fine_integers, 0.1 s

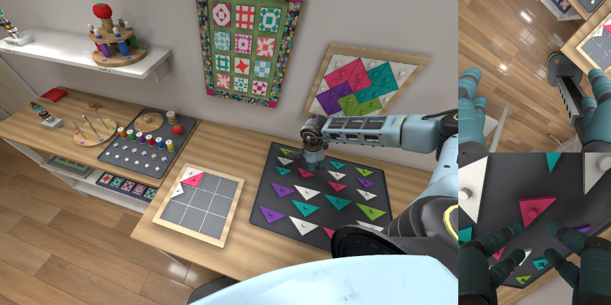R 392 -484 72, -6 -30 -95, 98 -20 0, 21, tips 19 -19 131, 19 19 131, -19 19 131, -19 -19 131. L 472 390 553, 0 0 -100, 0 -100 0, 112, tips 19 66 131, 19 -66 131, -19 -66 131, -19 66 131. Base. Head -21 52. Camera 123 -28 686, 57 -22 -79, -36 -93 0
39232,-48362,7238,22696,18482,-3499,2132,1858,-1874,13097,1857,1878,13091,-1857,1900,13088,-1857,-1914,13081,47172,39022,55296,-31413,8,35,11170,1857,6609,13105,1857,-6609,13103,-1857,-6609,13103,-1857,6611,13102,0,0,0,-3685,9082

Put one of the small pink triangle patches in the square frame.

39025,-49318,6119,21279,19433,-3786,2120,1858,-1854,13093,1857,1889,13086,-1857,1946,13066,-1857,-1967,13068,47179,39046,55289,-31413,8,20,11170,1857,6609,13105,1857,-6609,13104,-1857,-6609,13103,-1857,6612,13102,-21,-8,-2,-3680,9080
